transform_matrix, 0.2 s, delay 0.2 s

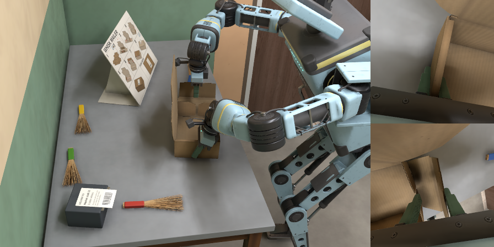R 503 -182 113, -2 -20 -98, -10 -98 20, 48. L 533 114 21, 38 -3 -92, -10 -100 -1, 9. Base. Camera 691 1309 1062, -8 -80 -60, -100 8 2
right matrix: 0.995 -0.099 -0.022 0.503 -0.101 -0.975 -0.197 -0.182 -0.002 0.198 -0.980 0.113; gripper: 0.048
left matrix: 0.919 -0.099 0.381 0.533 -0.094 -0.995 -0.033 0.114 0.383 -0.006 -0.924 0.021; gripper: 0.009
base: 0.000 0.000 0.000

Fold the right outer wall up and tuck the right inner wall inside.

right matrix: 0.995 -0.101 0.006 0.503 -0.101 -0.987 0.124 -0.189 -0.006 -0.124 -0.992 0.114; gripper: 0.094
left matrix: 0.911 -0.094 0.401 0.534 -0.091 -0.995 -0.028 0.115 0.401 -0.011 -0.916 0.016; gripper: 0.007
